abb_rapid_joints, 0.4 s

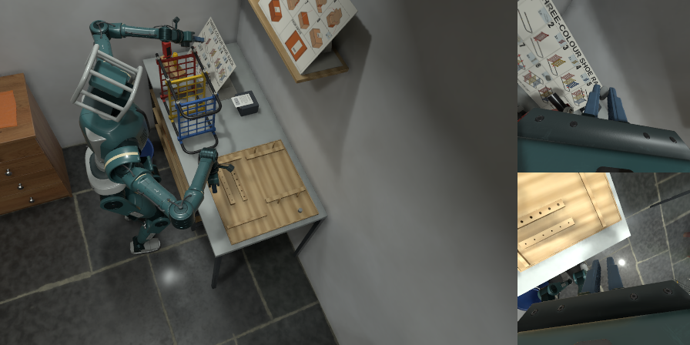R joints 114 62 -115 125 -94 93 -112, 381 -307 289, 7 -28 -96, -14 -95 27, 13. L joints 57 95 -54 112 50 -39 95, 523 497 404, 89 16 -44, 43 -63 64, 15. Torso joints 417. Base. Camera 107 -1060 1854, 27 43 -86, 94 -32 14
T_ROB_R: MoveAbsJ [114.4,62.5,-114.7,125.2,-94.3,93.3,-112.4], vmax, fine, tool0;
T_ROB_R: g_MoveTo 13.0;
T_ROB_L: MoveAbsJ [56.7,94.9,-54.4,112.3,49.8,-38.6,95.5], vmax, fine, tool0;
T_ROB_L: g_MoveTo 15.2;
Set_torso [416.7];
Set_base [0.0,0.0,0.0];

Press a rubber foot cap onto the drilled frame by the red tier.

T_ROB_R: MoveAbsJ [114.1,44.6,-110.6,122.8,-91.9,90.0,-100.6], vmax, fine, tool0;
T_ROB_R: g_MoveTo 0.3;
T_ROB_L: MoveAbsJ [58.1,91.9,-50.8,101.3,76.1,-43.6,78.0], vmax, fine, tool0;
T_ROB_L: g_MoveTo 11.7;
Set_torso [415.4];
Set_base [-0.1,-0.2,0.0];
